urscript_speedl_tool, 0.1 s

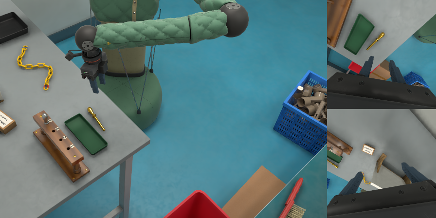R -591 844 847, 0 100 0, -100 0 -4, 110. L -137 1009 908, 15 98 -11, 36 5 93, 44. Camera 1166, 8 77 63, 99 -10 0

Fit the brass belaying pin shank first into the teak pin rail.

speedl(in_tool([0.000, -0.001, 0.000, 0.00, 0.00, 0.00]), a=5) # right
rq_move(0) # right
speedl(in_tool([0.055, -0.021, 0.061, 0.05, 0.02, 0.74]), a=5) # left
rq_move(153) # left
